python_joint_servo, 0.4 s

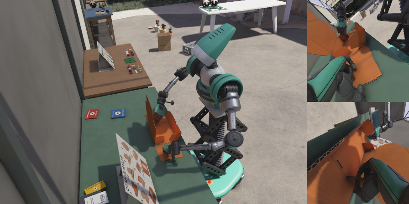R joints 19 56 -41 123 49 -38 -50, 441 -115 32, 60 -1 -80, 5 100 2, 0, tips 16 34 107, 20 48 106, 6 45 63, -10 43 56, -22 42 50. L joints 19 50 -20 93 94 -78 -79, 424 247 0, 1 -12 -99, -2 99 -12, 32, tips 16 -14 107, 16 -78 107, 6 -43 74, -10 -40 66, -21 -39 60. Torso joints 252. Base. Camera 722 1332 1122, -16 -83 -53, -97 24 -8
right.servo_j([0.333, 0.980, -0.722, 2.142, 0.853, -0.656, -0.881])
right.gripper.move(0.000)
right.move_thumb(0.016, 0.034, 0.107)
right.move_index(0.020, 0.048, 0.106)
right.move_middle(0.006, 0.045, 0.063)
right.move_ring(-0.010, 0.043, 0.056)
right.move_little(-0.022, 0.042, 0.050)
left.servo_j([0.336, 0.868, -0.350, 1.625, 1.632, -1.353, -1.377])
left.gripper.move(0.032)
left.move_thumb(0.016, -0.014, 0.107)
left.move_index(0.016, -0.078, 0.107)
left.move_middle(0.006, -0.043, 0.074)
left.move_ring(-0.010, -0.040, 0.066)
left.move_little(-0.021, -0.039, 0.060)
torso.move(0.252)
base.move(0.000, 0.000, 0.000)

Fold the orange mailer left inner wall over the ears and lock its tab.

right.servo_j([0.333, 0.972, -0.734, 2.122, 0.857, -0.650, -0.893])
right.move_thumb(0.020, 0.050, 0.095)
right.move_index(0.024, 0.030, 0.091)
left.servo_j([0.360, 0.779, -0.283, 1.425, 1.844, -1.460, -1.567])
left.gripper.move(0.030)
left.move_thumb(0.016, -0.016, 0.107)
left.move_middle(0.007, -0.043, 0.074)
base.move(0.000, 0.000, -0.001)
